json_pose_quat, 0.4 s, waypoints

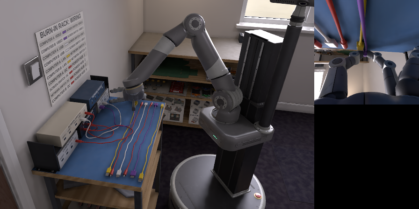R 433 -352 22, -22 -69 -69, 94 -34 5, 3, tips 0 -19 175, 30 126 156, 0 8 177, -30 125 157. Base. Camera 811 856 756, -34 -78 -52, -92 38 3
{"arm": {"position": [0.433, -0.352, 0.022], "rotation": [0.244, 0.758, 0.518, -0.312], "gripper": 0.003, "thumb": [0.000, -0.019, 0.175], "index": [0.030, 0.126, 0.156], "middle": [0.000, 0.008, 0.177], "ring": [-0.030, 0.125, 0.157]}, "base": [0.000, 0.000, 0.000]}

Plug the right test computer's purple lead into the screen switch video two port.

{"arm": {"position": [0.440, -0.341, 0.072], "rotation": [0.222, 0.764, 0.542, -0.273], "gripper": 0.000, "thumb": [0.000, 0.017, 0.155], "index": [0.030, 0.129, 0.152], "middle": [0.000, -0.040, 0.141], "ring": [-0.030, 0.128, 0.155]}}
